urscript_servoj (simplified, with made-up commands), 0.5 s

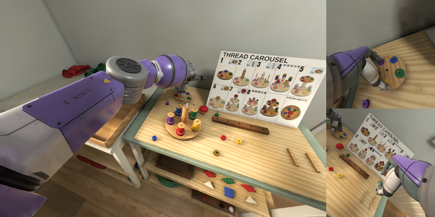R joints 102 71 -43 105 -102 83 -161, 534 -345 231, 0 0 -100, 99 17 0, 12, tips 17 28 106, 18 66 108, 6 43 74, -10 40 66. L joints 122 6 -112 39 70 -58 70, 752 111 37, 0 0 -100, -91 -42 0, 80, tips 15 0 125, 24 -95 126, 6 -96 125, -10 -42 56. Torso joints 331. Base. Head 20 43. Camera 191 28 436, 69 24 -68, 33 -94 0
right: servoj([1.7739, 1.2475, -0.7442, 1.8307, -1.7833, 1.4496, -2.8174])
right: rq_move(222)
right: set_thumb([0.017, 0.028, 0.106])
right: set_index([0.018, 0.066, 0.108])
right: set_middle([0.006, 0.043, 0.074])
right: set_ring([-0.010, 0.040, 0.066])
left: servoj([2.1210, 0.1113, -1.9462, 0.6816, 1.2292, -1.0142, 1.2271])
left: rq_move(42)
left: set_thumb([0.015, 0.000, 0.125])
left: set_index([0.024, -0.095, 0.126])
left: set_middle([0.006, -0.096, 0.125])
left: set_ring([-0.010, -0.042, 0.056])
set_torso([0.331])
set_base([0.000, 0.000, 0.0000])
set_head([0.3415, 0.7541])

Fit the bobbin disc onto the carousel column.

right: set_thumb([0.017, 0.027, 0.106])
right: set_index([0.017, 0.066, 0.108])
left: servoj([2.1385, 0.1197, -1.9374, 0.6990, 1.2306, -1.0316, 1.2249])
left: rq_move(81)
left: set_thumb([0.015, -0.011, 0.125])
left: set_index([0.023, -0.089, 0.127])
left: set_middle([0.006, -0.090, 0.125])
left: set_ring([-0.010, -0.042, 0.057])
set_base([0.000, 0.000, -0.0001])
